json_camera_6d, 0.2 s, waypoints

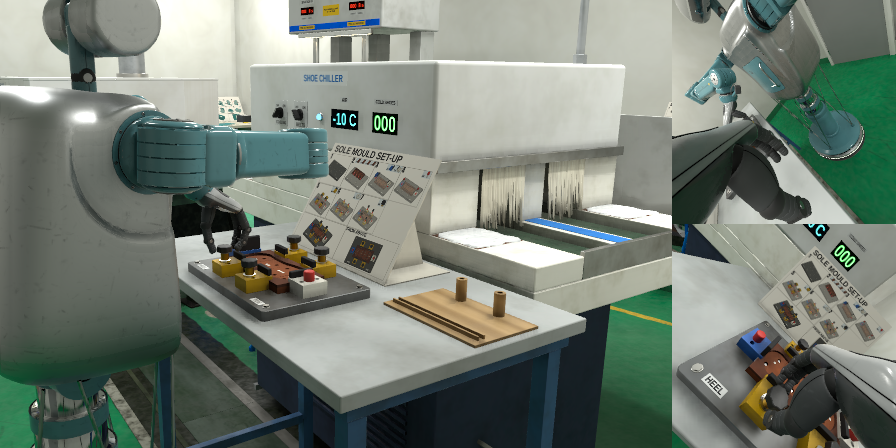R -241 46 1375, -1 98 22, 80 -12 58, 38, tips 15 20 124, 24 74 125, 6 74 125. L -500 -80 1614, -1 97 22, -40 -21 89, 64, tips 15 -7 124, 21 -87 126, 4 -86 125. Base. Camera 442, 1 -97 -23
{"right": {"position": [-0.241, 0.046, 1.375], "rotation": [-0.595, -0.181, 0.783, 0.803, -0.124, 0.582], "gripper": 0.038, "thumb": [0.015, 0.020, 0.124], "index": [0.024, 0.074, 0.125], "middle": [0.006, 0.074, 0.125]}, "left": {"position": [-0.500, -0.080, 1.614], "rotation": [-0.917, 0.080, -0.391, -0.399, -0.209, 0.893], "gripper": 0.064, "thumb": [0.015, -0.007, 0.124], "index": [0.021, -0.087, 0.126], "middle": [0.004, -0.086, 0.125]}, "base": [0.000, 0.000, 0.000]}

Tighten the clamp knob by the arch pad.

{"right": {"position": [-0.240, 0.046, 1.376], "rotation": [-0.893, -0.103, 0.437, 0.449, -0.194, 0.872], "gripper": 0.038, "thumb": [0.016, 0.020, 0.125], "index": [0.024, 0.074, 0.125], "middle": [0.006, 0.074, 0.125]}, "left": {"position": [-0.500, -0.080, 1.614], "rotation": [-0.917, 0.080, -0.391, -0.399, -0.210, 0.893], "gripper": 0.065, "thumb": [0.015, -0.007, 0.124], "index": [0.021, -0.087, 0.126], "middle": [0.004, -0.086, 0.125]}, "base": [0.000, 0.000, 0.000]}
